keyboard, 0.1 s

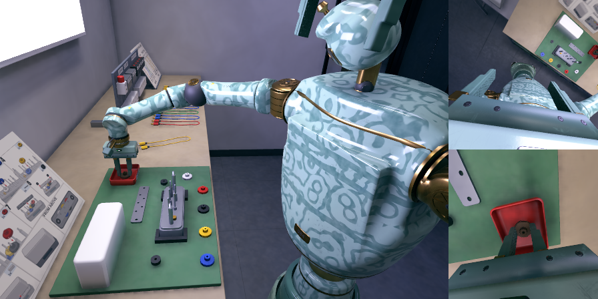R -350 595 881, 0 100 -1, -99 0 -10, 28. L 142 36 383, -15 99 -8, -44 0 90, 110. Base. Camera 631, 2 48 88, 100 -4 0

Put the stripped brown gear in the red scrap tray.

R> d1 r1 w1
